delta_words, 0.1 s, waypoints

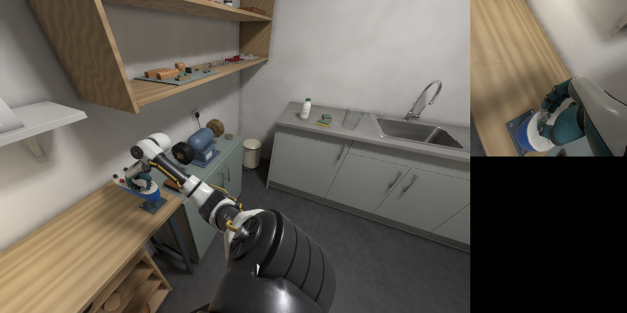R -377 512 470, -1 100 0, -99 -1 -14, 22, tips 15 29 124, 24 65 125, 6 65 125, -10 40 66, -21 39 60. Base. Camera 1535, 0 60 80, 100 -1 0

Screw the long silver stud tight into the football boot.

R close 8t500504500i500495500m500495500r500500500l500500500 B500500500
